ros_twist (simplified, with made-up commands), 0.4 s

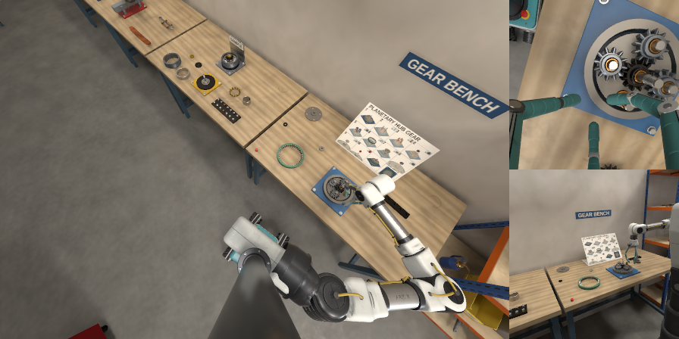R 500 -245 97, 1 0 -100, 96 -29 1, 41, tips 0 -28 199, 23 13 199, -23 13 199. Base. Camera 22 26 1124, 29 22 -93, 60 -80 0

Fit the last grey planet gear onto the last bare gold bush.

twist: {linear: {x: 0.092, y: -0.220, z: -0.042}, angular: {x: -0.01, y: 0.00, z: -0.47}}
gripper: {position: 0.043}
thumb: {thumb_x: 0.000, thumb_y: 0.000, thumb_z: 0.000}
index: {index_x: 0.000, index_y: 0.000, index_z: 0.000}
middle: {middle_x: -0.002, middle_y: 0.002, middle_z: 0.000}
cmd_vel: {linear: {x: 0.000, y: 0.000}, angular: {z: 0.000}}
